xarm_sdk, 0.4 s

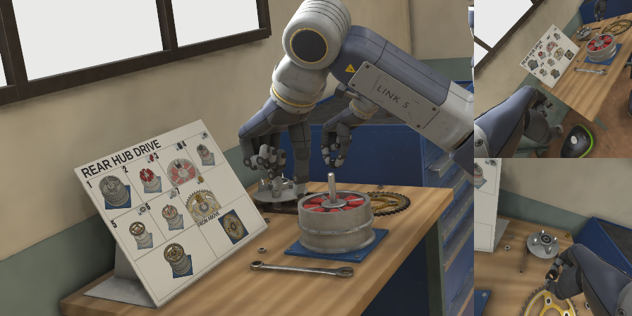R 457 -282 121, 16 20 -97, 80 -60 0, 8, tips 15 32 124, 15 64 125, 7 45 63, -10 42 56, -22 41 51. L 393 420 283, 0 0 -100, -77 64 0, 17, tips 15 -24 124, 15 -70 126, 6 -43 74, -10 -40 66, -21 -39 59. Base. Camera 171 1263 544, 32 -92 -24, -95 -29 -12
right.set_servo_cartesian([456.7, -282.0, 120.8, 179.7, -14.8, 53.2])
right.set_gripper_position(70)
right.move_thumb(15.4, 31.8, 124.0)
right.move_index(15.3, 64.4, 124.6)
right.move_middle(6.7, 45.1, 63.1)
right.move_ring(-10.3, 42.0, 56.2)
right.move_little(-21.8, 41.5, 51.3)
left.set_servo_cartesian([393.2, 419.5, 282.9, 180.0, -0.1, -130.0])
left.set_gripper_position(154)
left.move_thumb(14.9, -24.0, 124.3)
left.move_index(15.2, -69.7, 125.7)
left.move_middle(6.4, -43.2, 74.1)
left.move_ring(-10.1, -40.4, 66.1)
left.move_little(-21.1, -38.9, 59.4)
base.move(0.0, 0.0, 0.0)

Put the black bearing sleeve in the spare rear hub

right.set_servo_cartesian([439.9, -166.3, 157.7, 180.0, -14.7, 71.6])
right.set_gripper_position(0)
right.move_thumb(16.3, 41.1, 121.7)
right.move_index(16.7, 55.1, 121.9)
right.move_middle(6.7, 45.2, 63.1)
right.move_ring(-10.2, 43.4, 55.5)
right.move_little(-21.4, 41.5, 51.1)
left.set_servo_cartesian([393.3, 419.7, 282.9, 180.0, -0.1, -130.0])
left.set_gripper_position(153)
left.move_thumb(14.8, -24.1, 124.3)
left.move_index(15.1, -69.4, 125.6)
left.move_middle(6.5, -43.2, 74.4)
left.move_ring(-10.2, -40.5, 66.2)
left.move_little(-21.6, -38.8, 59.5)
